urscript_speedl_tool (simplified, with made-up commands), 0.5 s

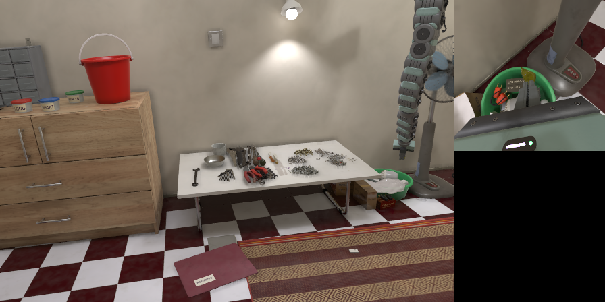R 1030 831 1978, 23 85 48, 90 0 -43, 2. Base. Camera 1065, -2 34 94, 100 6 0

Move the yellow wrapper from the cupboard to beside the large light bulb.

speedl(in_tool([-0.046, -0.001, 0.076, 0.00, 0.00, 0.00]), a=5)
rq_move(254)
set_base([0.000, 0.000, 0.000])
